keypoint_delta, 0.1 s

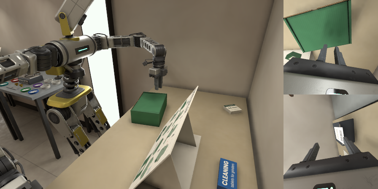R -229 407 188, 80 24 -55, -21 97 11, 80. L 81 379 880, 0 100 0, 68 0 74, 24. Base. Camera 548, -2 43 90, 100 4 0

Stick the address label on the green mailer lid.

R507520496492539505509461496 L500500500
